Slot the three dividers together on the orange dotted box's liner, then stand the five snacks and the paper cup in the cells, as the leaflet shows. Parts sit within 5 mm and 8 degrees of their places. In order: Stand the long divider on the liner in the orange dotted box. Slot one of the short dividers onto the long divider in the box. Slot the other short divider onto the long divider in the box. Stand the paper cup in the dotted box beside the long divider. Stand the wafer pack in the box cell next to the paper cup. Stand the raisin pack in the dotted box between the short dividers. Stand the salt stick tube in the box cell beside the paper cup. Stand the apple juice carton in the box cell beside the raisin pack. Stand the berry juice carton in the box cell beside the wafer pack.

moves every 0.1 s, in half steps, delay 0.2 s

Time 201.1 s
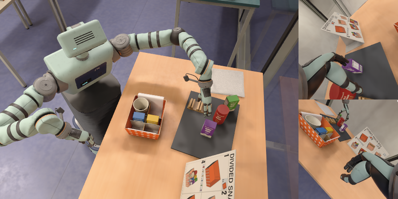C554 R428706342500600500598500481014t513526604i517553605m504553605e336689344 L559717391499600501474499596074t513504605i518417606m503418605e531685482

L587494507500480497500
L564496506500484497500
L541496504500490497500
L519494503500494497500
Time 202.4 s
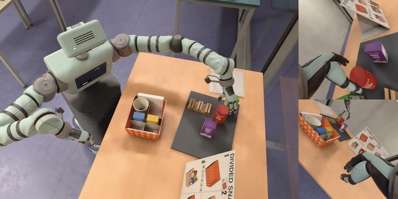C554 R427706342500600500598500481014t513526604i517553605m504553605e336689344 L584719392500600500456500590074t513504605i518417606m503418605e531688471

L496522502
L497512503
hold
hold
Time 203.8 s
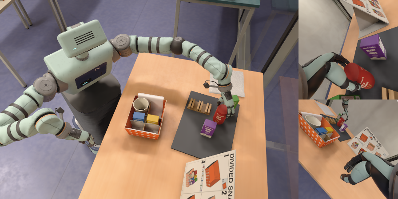C554 R428706342500600500598500481014t513526604i517553605m504553605e336689344 L584726392500600500456500590058t513497605i517424606m503428605e531692472

Li500503500m500499500
Li500504500m500499500
Lt500501500
Li501500500
Lt500495500i500502500m500502500
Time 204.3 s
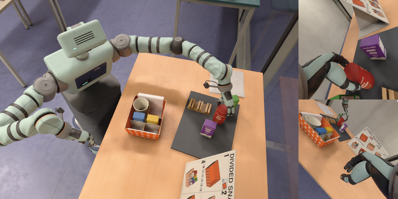C554 R428706342500600500598500481014t513526604i517553605m504553605e336689344 L584726392500600500456500590056t513497605i517429606m503429605e531692472

Lt500489500i500505499m500504499
Lt500486499i500508499m500505499
Lt500487500
Lt501486499i500510499m500506499
Lm500507499
hold
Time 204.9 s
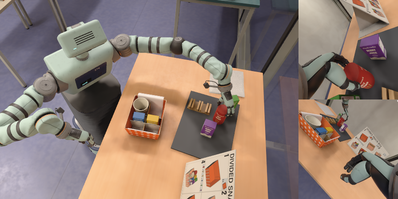C554 R428706342500600500598500481014t513526604i517553605m504553605e336689344 L584726392500600500456500590052t513495605i518430605m503431605e531692472

L497494503
L496476502
L490456502500502497500
L468442504500508497500e496472507
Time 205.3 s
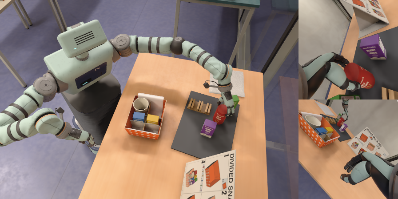C554 R428706342500600500598500481014t513526604i517553605m504553605e336689344 L584726392500600500456500590051t513495605i518431605m503432605e531692472

L442438508500512500500
L417446513500518500500
L402460512502522501500
L396468513500524503500
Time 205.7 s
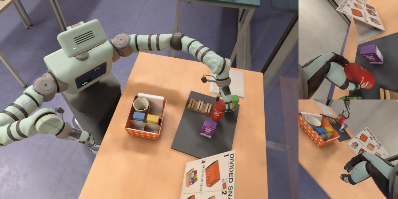C554 R428705342500600500598500481014t513526604i517553605m504553605e336688344 L578716392501600500460501592051t513495604i518431605m503432605e531686476

L394468511500526503500
L394468511500526503500
L393466513500524503500
L395466514502524501500
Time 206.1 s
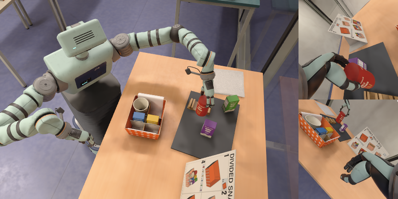C554 R428706342500600500598500481014t513526604i517553605m504553605e336689344 L556708395502600500477501597051t513495604i518431605m503432605e531682486

L396470513502526501500
L394474511500526503500e495484506
L392482512500526503500
L393492513500526503500
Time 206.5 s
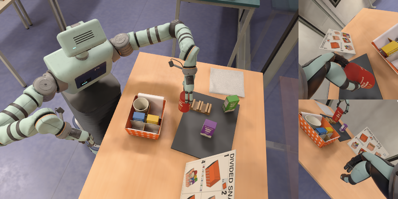C554 R427706343500600500598500481014t513526604i517553605m504553605e336689344 L533702397502600500495501600051t513495604i518431605m503432605e530679491

L397500511500524503500
L414506510502520501500
L434510509502516501500
L455510506500512503500
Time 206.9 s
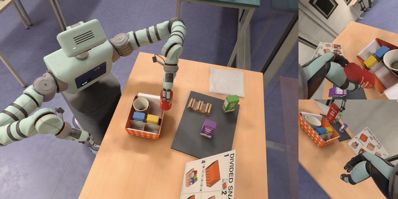C554 R427706342500600500598500481014t513526604i517553605m504553605e336689344 L510701399502600499514501599051t513495604i518431605m503432605e529677492

L472506505
L486500504t499485499m501505499
L495498503500502500500
hold
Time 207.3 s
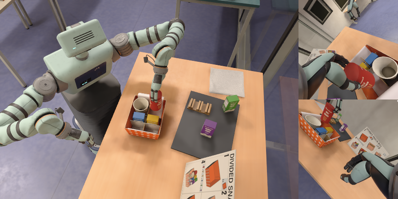C554 R427706342500600500598500481014t513526604i517553605m504553605e336689344 L500703400501600499522500598051t513495604i518431605m503432605e529677490

L499496502
hold
hold
Lt502485499i499509499
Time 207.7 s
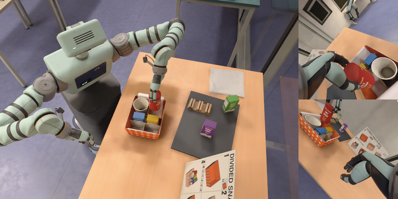C554 R427706342500600500598500481014t513526604i517553605m504553605e336689344 L499703400501600500523500597051t512495604i518431605m504431605e529677490

hold
hold
L500516503
L502536501
L502546501
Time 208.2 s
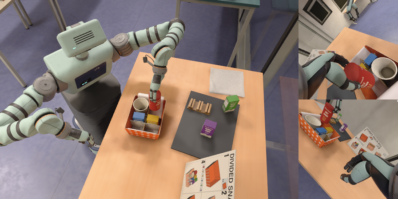C554 R427706342500600500598500481014t513526604i517553605m504553605e336689344 L499704400501600499523500597051t513495604i518431605m504432605e529677490

L500548503
L497550503
L497552503
L499550502
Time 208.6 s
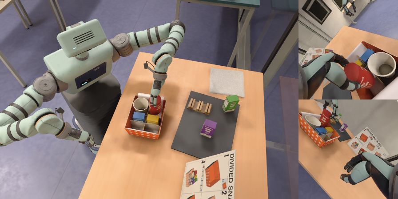C554 R428706342500600500598500481014t513526604i517553605m504553605e336689344 L500715400501600500523500597051t513495604i518431605m504432605e530681491

L499544502
L499530502
L499516502t500489500i499507500m500504500
L499506502t500496500i500502500m500501500
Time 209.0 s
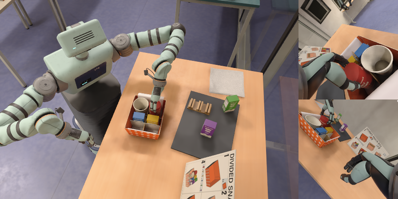C554 R428706342500600500598500481014t513526604i517553605m504553605e336689344 L500726400501600500523500597051t513495604i518431605m504432605e531685492

Lt500501500i500499500m500499500
Lt500501500i500499500m500499500
Lt500502500i500498500m500498500
Lt500502500i500498500m500498500
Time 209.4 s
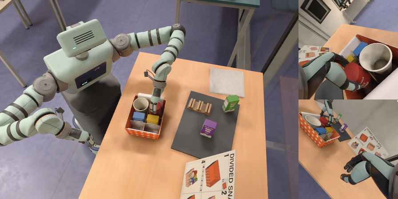C554 R427706342500600500598500481014t513526604i517553605m504553605e336689344 L500728400501600500523500597054t513497604i518429605m503430605e531686492

Lt500505500i500493500m500493500
Lm500493500
Lt500502500m500494500
Lt500499500
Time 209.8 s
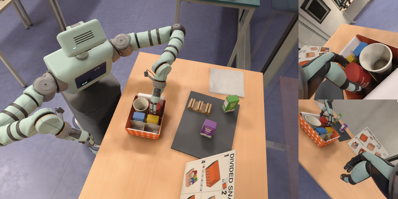C554 R427706342500600500598500481014t513526604i517553605m504553605e336689344 L500728400501600500523500597063t513500604i518424605m503426605e531686492

hold
hold
L499478502e498486496
L502456501500498500500
L519442493500496497500
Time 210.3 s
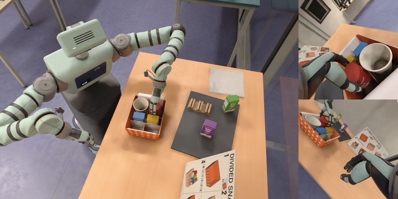C554 R427706342500600500598500481014t513526604i517553605m504553605e336689344 L500728400501600500523500597066t513501604i518422605m503422605e531686492

L543440482500494497500t500497500i500503500m500503500
L568460471500492494500t500494500i500506500m500505500
L588486466498490493500m500505500
L600498471498488493500i500502500m500501500
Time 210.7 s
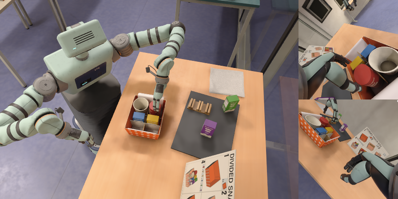C554 R427706342500600500598500481014t513526604i517553605m504553605e336689344 L504717398502600500520500598065t513500604i518422605m503422605e530682491

L603500479499486492500t500488500i500508500m500504500
L604500490498486490500t500496500i500503500m500501500
L603500497498486490500t500501500i500499500m500501500
L605500507499486489500
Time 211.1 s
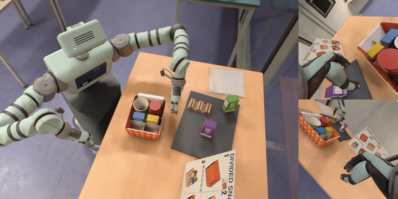C554 R428706342500600500598500481014t513526604i517553605m504553605e336689344 L526715391507600500512499599053t513493605i518429605m503426605e531683487

L605500517501486490500
L604500527501486490500
L603500534501488490500
L600500537499488489500e501504498
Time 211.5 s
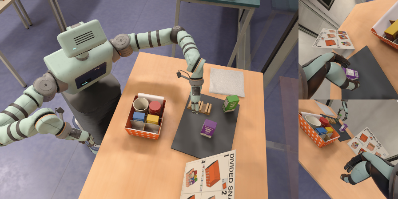C554 R427706342500600500598500481014t513526604i517553605m504553605e336689344 L549716392512599501502499600053t513493605i518428605m503428605e532686486

L600500537499486489500e501502493
L600498537501486490500
L600500537501486490500
L596502536499486492500
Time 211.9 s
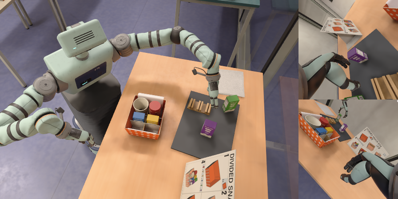C554 R428705343500600500598500481014t513526604i517553605m504553605e336689344 L572716400518598502492499600053t513493605i518428605m503428605e532686486

L587500534499488492500
L565500525501490493500
L545500518501492493500
L522498511
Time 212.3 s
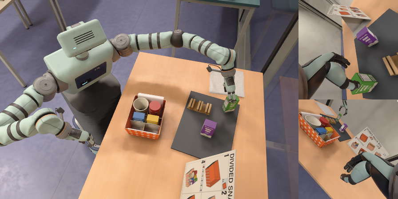C554 R428706342500600500598500481014t513526604i517553605m504553605e336689344 L593716407523597504483500599053t513493605i518428605m503428605e532688481

hold
hold
hold
hold
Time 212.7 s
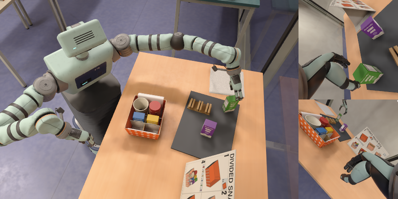C554 R428706342500600500598500481014t513526604i517553605m504553605e336689344 L599717409525597505480500598053t513493605i518428605m503428605e532689477

L500508500
L501522498501500498500
L498530499
L497534500
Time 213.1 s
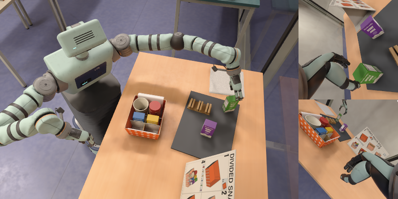C554 R428706343500600500598500481014t513526604i517553605m504553605e336689344 L599718409525597505480500598053t513493605i518428605m503428605e532689477

L499530502
L497522503
L496512502
hold
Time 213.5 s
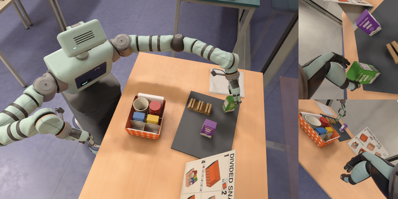C554 R428706343500600500598500481014t513526604i517553605m504553605e336689344 L600725409526596506480500598053t513493605i518428605m503427605e532693478

hold
Lt500497500i500503500m500503500
Lt500495500i500505500m500505500
Li500505500m500505500
Lt500495500i500505500m500505500
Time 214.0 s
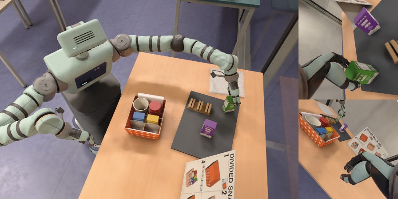C554 R428706342500600500598500481014t513526604i517553605m504553605e336689344 L600727409526596506480500598052t513493605i518428605m503428605e532694479

Lt500496500i500505500m500505500
Lt499496500i500505500m500505500
Lt499496500i500505500m500505500
Lt500496500i500505500m500505500
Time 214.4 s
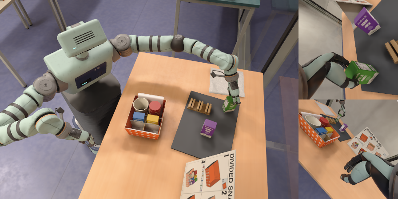C554 R428706342500600500598500481014t513526604i517553605m504553605e336689344 L600727409526596506480500598040t513487605i518435605m503435605e532694479

Lt500501500i500501500m500501500
Lt501493499i500504499m500502499
Lt501485497i500508498m500504498
Lt502480495i499511497m500506498
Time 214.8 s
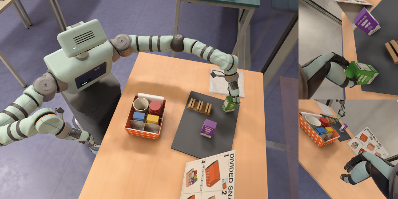C554 R428706342500600500598500481014t513526604i517553605m504553605e336689344 L600727409526596506480500598035t513486605i518439605m503438605e532694479

hold
Lt501481495i499513497m500507498
Li500513497
hold
hold
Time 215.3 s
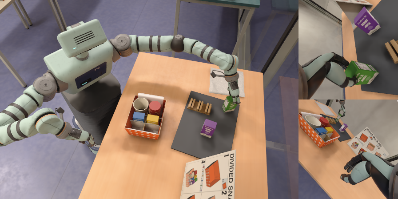C554 R428706343500600500598500481014t513526604i517553605m504553605e336689344 L600727409526596506480500598032t513483604i518439605m503439605e532694479

hold
hold
L496494502
hold
L496494502
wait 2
L494474500
L490452499500502500500
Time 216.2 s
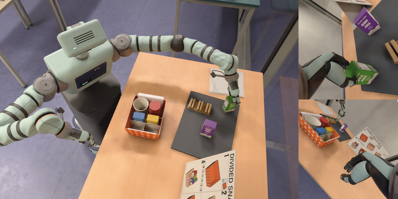C554 R428706343500600500598500481014t513526604i517553605m504553605e336689344 L600727409526596506480500598032t513483604i518439605m503439605e532694479

L466440494500504500500
L439438484500506500500e496470520
L416448477500510500500e497470524
L402460473500512500500
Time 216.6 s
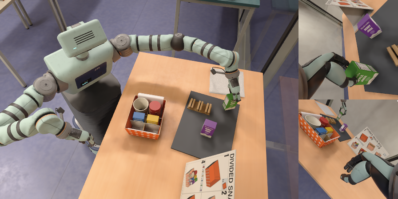C554 R428706342500600500598500481014t513526604i517553605m504553605e336689344 L597719408526596505481500598032t513483604i518439605m503439605e532690479

L396466470499512502500
L396472470500512503500
L397472469502512501500
L396472467499514502500
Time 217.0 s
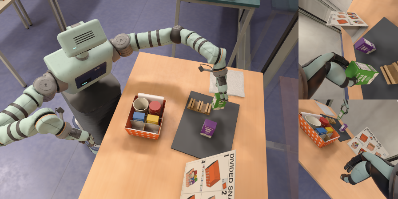C554 R428706343500600500598500481014t513526604i517553605m504553605e336689344 L577711402527596503489500599032t513483604i518439605m503439605e531685487

L394474469499514502500
L393478470500514503500
L393480468500512503500e497486473
L393484468500512500500e496486468
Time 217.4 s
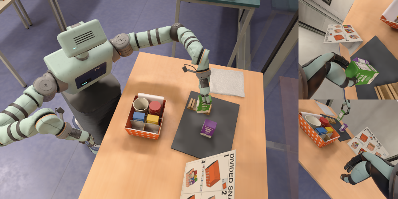C554 R428706342500600500598500481014t513526604i517553605m504553605e336689344 L555706395527596500498500600032t513483604i518439605m503439605e531682487

Re503502497 L394488469500514500500e495486466
L394492469500514503500
L394494469500512503500
L396496470499512502500
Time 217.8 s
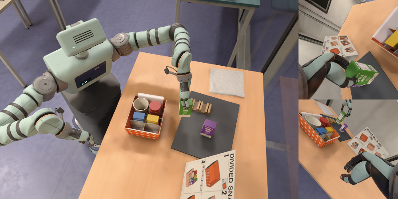C554 R427706343500600500598500481014t513526604i517553605m504553605e336688344 L532703387527596498508500600032t513483604i518439605m503439605e530678482

L396500470500514500500
L400500471500512500500
L416500477499510502500
L435500483499508502500
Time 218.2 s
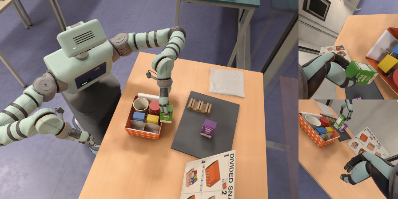C554 R427706342500600500598500481014t513526604i517553605m504553605e336688344 L510703380526596496517500599032t513483604i518439605m503439605e528676472

L455500490499506502500t500482496
L473498495500504500500
L487496499500502500500
hold
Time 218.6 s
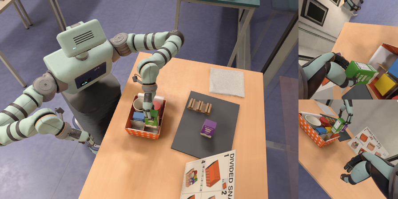C554 R427706342500600500598500481014t513526604i517553605m504553605e336688344 L495704375526596494523500597032t513483604i518439605m503439605e525675463

hold
hold
hold
hold
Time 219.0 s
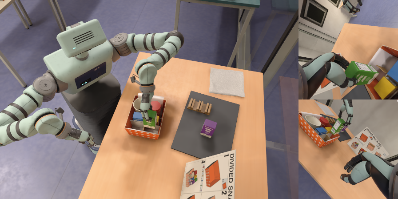C554 R427706342500600500598500481014t513526604i517553605m504553605e336688344 L493704374526596494524500597032t512484604i518440605m503439605e525674462

L503496503
hold
hold
hold
hold
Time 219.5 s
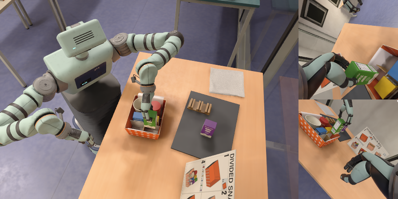C554 R427706342500600500598500481014t513526604i517553605m504553605e336688344 L494704374526596494524500597032t512484604i518440605m503439605e525674462

hold
hold
L500508503500498500500
L502520504500496500500
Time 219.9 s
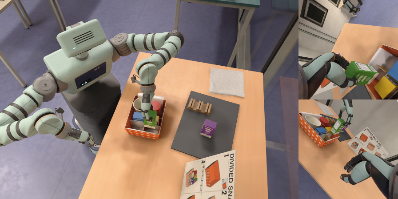C554 R427706342500600500598500481014t513526604i517553605m504553605e336688344 L494704374526596494524500597032t512484604i518440605m503439605e525674462

L500532503500496500500
L500542503t502481495
L500544503
L499542504
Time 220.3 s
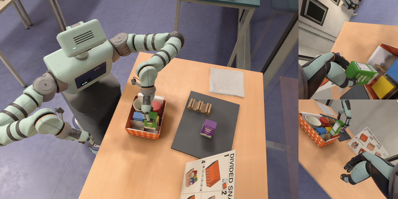C554 R427706342500600500598500481014t513526604i517553605m504553605e336688344 L494709374526596495522500598032t512484604i518440605m503439605e526676462

L499542504e506520500
L499542504500498500500
L499538504
L499534504
